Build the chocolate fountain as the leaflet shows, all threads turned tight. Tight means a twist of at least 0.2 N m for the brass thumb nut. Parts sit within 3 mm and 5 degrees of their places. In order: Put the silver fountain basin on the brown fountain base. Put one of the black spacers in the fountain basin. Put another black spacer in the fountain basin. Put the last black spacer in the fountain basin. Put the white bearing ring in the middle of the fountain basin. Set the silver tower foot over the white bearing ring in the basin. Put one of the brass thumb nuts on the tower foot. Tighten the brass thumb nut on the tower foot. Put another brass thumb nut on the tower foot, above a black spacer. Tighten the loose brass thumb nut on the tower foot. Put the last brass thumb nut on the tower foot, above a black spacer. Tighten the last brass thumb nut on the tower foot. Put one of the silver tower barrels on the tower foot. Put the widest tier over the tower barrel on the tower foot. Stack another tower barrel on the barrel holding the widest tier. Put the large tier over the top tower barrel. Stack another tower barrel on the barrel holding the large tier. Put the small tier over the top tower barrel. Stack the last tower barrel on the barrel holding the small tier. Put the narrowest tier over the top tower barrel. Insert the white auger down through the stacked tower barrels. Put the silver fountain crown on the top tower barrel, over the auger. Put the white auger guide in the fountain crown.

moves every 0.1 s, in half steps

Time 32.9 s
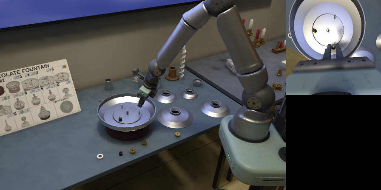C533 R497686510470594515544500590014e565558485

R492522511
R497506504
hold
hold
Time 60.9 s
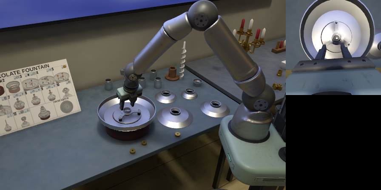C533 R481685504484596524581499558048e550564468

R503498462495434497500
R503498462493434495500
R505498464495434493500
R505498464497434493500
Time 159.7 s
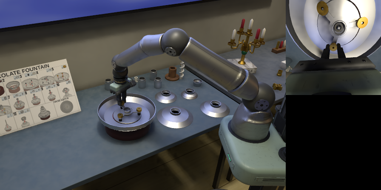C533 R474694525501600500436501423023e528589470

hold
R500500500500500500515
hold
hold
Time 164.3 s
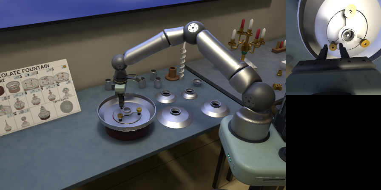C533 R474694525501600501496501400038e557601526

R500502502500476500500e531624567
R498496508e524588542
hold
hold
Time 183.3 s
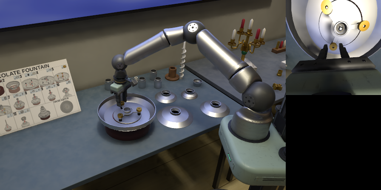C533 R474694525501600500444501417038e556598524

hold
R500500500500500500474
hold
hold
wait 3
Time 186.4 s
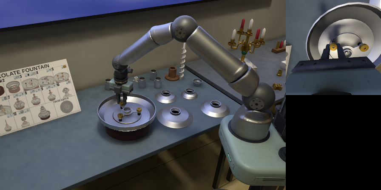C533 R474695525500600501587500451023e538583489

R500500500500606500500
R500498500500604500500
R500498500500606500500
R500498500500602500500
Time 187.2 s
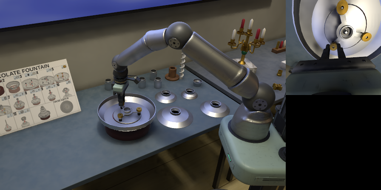C533 R474695525500600500470500405023e532586478

R500498498500554498500e487510473
R500498498500552498500e481516464
R500498498500532500500
R500498500500512500500
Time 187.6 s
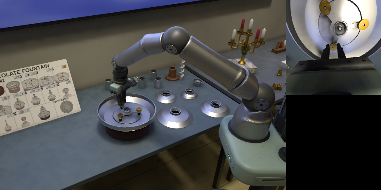C533 R474695525501600500440500420023e529588472

hold
hold
hold
R500500498500520500500e485516471
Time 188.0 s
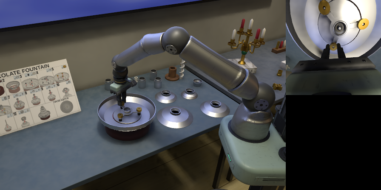C533 R474695525501600500438500421023e529588472

R500500498500534500500e469536439
R498500500502526500500e475532450
R498500500
hold
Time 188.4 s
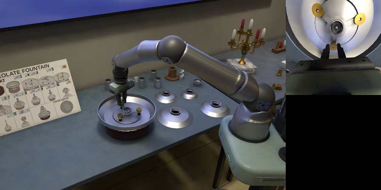C533 R474694525501600500428500431024e525593464

hold
R500500500500502500514
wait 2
R500500500
hold
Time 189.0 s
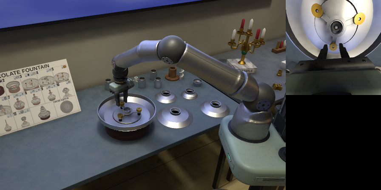C533 R474694525500600500427500432038e525593464

hold
R501480504500496500536
R504460511500490500500
R512454533498472498500
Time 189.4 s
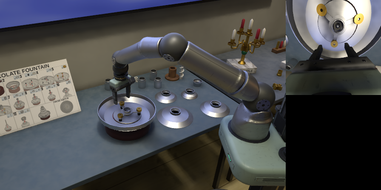C533 R474690526500600500430500429074e526591464

R519462557497452495500
R524478574497438495500
R527492581497432495500
R528500583497432493500
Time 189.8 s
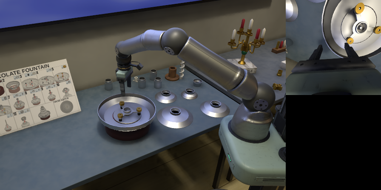C533 R479684541504600499467500406074e529591477

R528500583499430494500
R526500583501430496500
R526502585501430496500
R528510585501430494500
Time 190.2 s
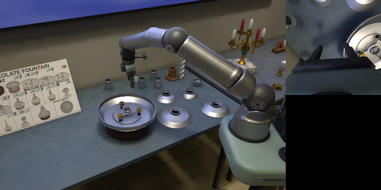C533 R486685562509600503527501404074e532595491

R528518585503430495500
R526520585503430495500
R526520585503430495500
R524522586505430497500
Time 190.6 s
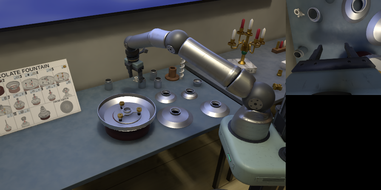C533 R491689579510599509568500427074e535602504

R524522586505430497500
R524522584505430497500
R524520584506430499500
R522520582506432499500
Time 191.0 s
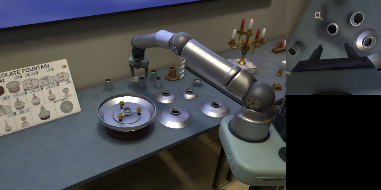C533 R497694600504598518598500479074e542609516

R521522578506436499500
R517526560506450501500
R511524539504466501500
R504514519502484500500
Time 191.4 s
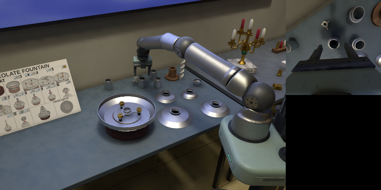C533 R500699612497598521599500512074e548617525

hold
hold
R498500498500500500500
hold
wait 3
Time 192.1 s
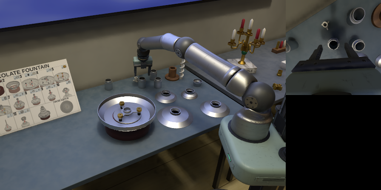C533 R500699612497598521599500513074e549617526

R500518500
R500536500
R500546500498500500500
R498546500
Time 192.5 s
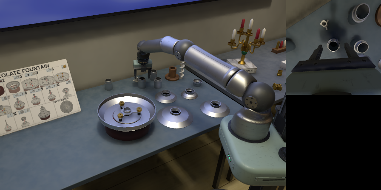C533 R500705612497598521599500513074e548622527

R500544500
R500532500
R500516500
hold
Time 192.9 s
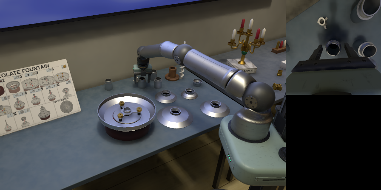C533 R500713612497598520599500513074e548627527

hold
R500500500500500500462
hold
hold
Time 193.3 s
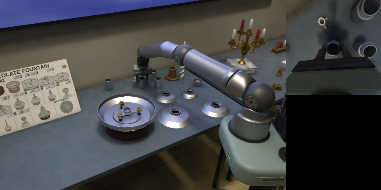C533 R500713612497598520599500513048e548627527

hold
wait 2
R501480496500498500500
R498460487
R491442462500496500500
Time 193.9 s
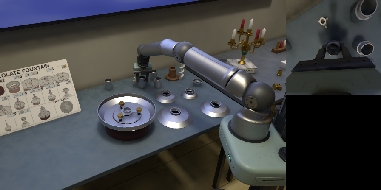C533 R500709611497598520599501514048e548622526

R486440436500492498500
R483440419500490498500
R483446409500490500500
R484450407500488500500
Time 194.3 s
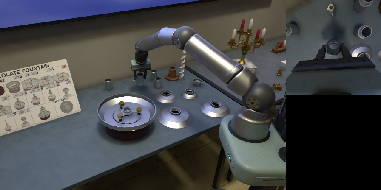C533 R496696594495598521598500520048e545599514

R482450405498488500500
R480452404498490500500
R480450404500490498500
R482450407500488498500
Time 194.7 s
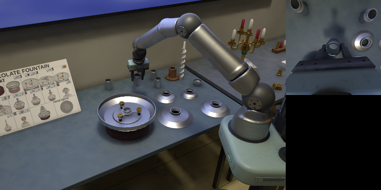C533 R492685572494598520596500529048e545582499

R482454407498488500500
R481464402498488500500
R479476398500488500500
R480488396500488500500
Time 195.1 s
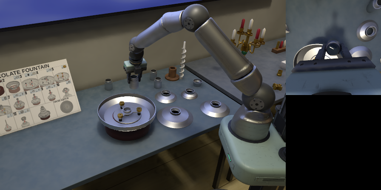C533 R489678553492598520593500537048e548571486

R480496396498488500500
R478500394498486500500
R478500394500488500500
R479502398500488498500
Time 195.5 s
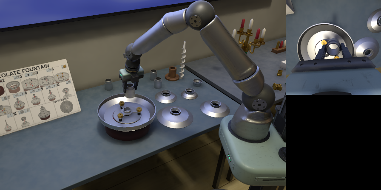C533 R483677527490598518588501547048e549566474

R482508405500488498500
R488522438500492500500
R494532470
R498524491
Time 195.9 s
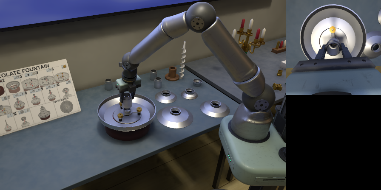C533 R481681513489598518585500552048e547566467

hold
hold
hold
hold
hold
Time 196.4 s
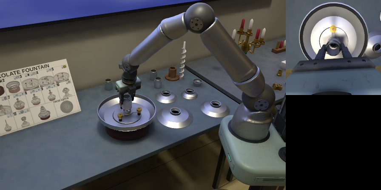C533 R481682512489598518585500552048e547566467

hold
R500506500
R500514498
R500520498
R500520500
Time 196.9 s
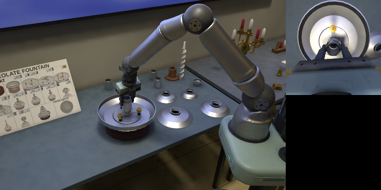C533 R481685512489598518585500552048e545567467

R500518500
R500514500
R500508500
hold
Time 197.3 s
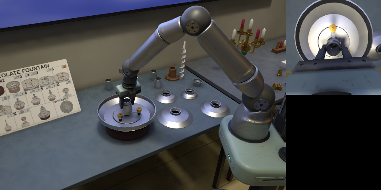C533 R481688512489598518585500552048e544569468

hold
R500502500500500500518
hold
hold
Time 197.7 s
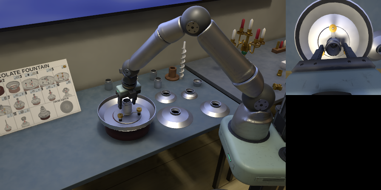C533 R481688512489598518585500552066e544569468

hold
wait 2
R500478500500500500516
R502454500
R508432502500498500500
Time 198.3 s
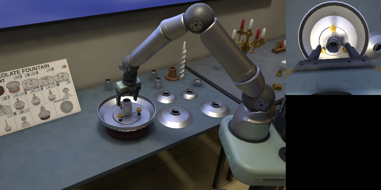C533 R481682512489598518585500552082e546567467

R519424506498498500500
R554448517495498497500
R588484528493494495500
R602506532491492494500
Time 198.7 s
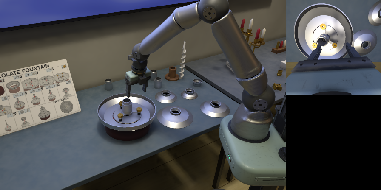C533 R495673517491599514583500555082e558558469

R600516532491494494500
R598528532493494495500
R598536530493494495500
R596540529493494495500
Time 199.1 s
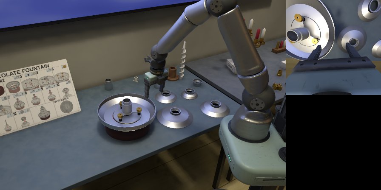C533 R517679524494600507581501559082e566555476

R594546531493494495500
R588556528493494493500
R583564525493496495500
R573572523495496495500
